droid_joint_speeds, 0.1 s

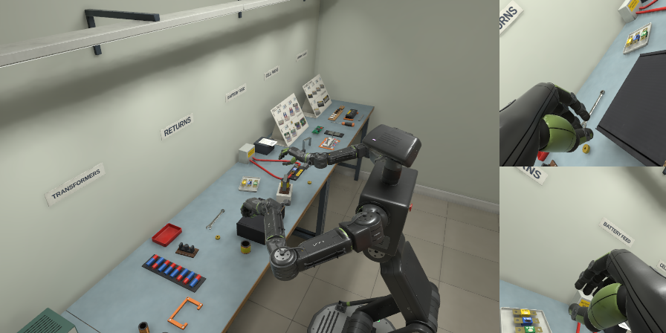R joints 64 65 -75 115 -8 -55 97, 596 -291 237, 72 -1 -69, 68 -17 72, 20, tips 15 29 125, 21 64 125, 4 64 126, -13 65 121, -28 67 110. L joints 72 50 -78 110 40 -47 40, 558 131 170, 33 -8 -94, -80 50 -33, 2, tips 15 -43 125, 21 -68 125, 4 -51 125, -12 -51 122, -28 -53 109. Torso joints 442. Base. Camera -60 1219 1185, 43 -74 -52, -87 -49 -1

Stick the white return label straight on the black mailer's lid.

[0.00, 0.01, 0.00, 0.03, 0.00, -0.02, 0.00, 0.79, 0.000, 0.000, 0.000, 0.000, 0.000, 0.000, 0.000, 0.000, 0.000, 0.000, 0.000, 0.000, 0.000, 0.000, 0.000, 0.00, 0.02, 0.00, 0.03, -0.01, 0.00, 0.01, 1.00, 0.000, 0.000, 0.000, 0.000, 0.013, 0.000, 0.000, 0.000, 0.000, 0.000, 0.000, 0.000, 0.000, 0.000, 0.000, 0.000, 0.062, -0.168, 0.00]
